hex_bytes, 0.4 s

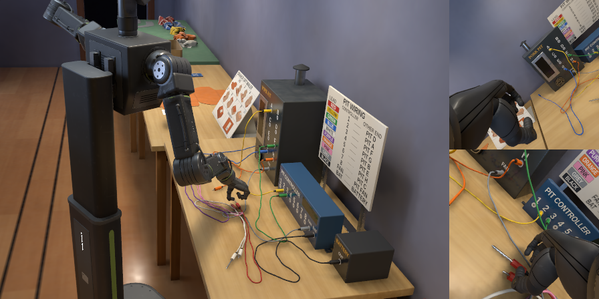R 103 966 1624, 0 100 0, 96 0 29, 13, tips 15 22 90, 14 58 91, 5 36 63, -8 34 56, -18 32 51. L -248 640 2063, 33 94 8, -92 34 -21, 13, tips 14 -22 90, 14 -58 92, 5 -37 62, -8 -34 55, -18 -33 50. Base. Camera 994, 2 42 91, 100 -5 0

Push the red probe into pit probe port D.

8A88138FE8018007F3D838008008008008008008008008008008008008008008007FA7FF803800800800D59800800800800800800800800800800800800800800800800800800
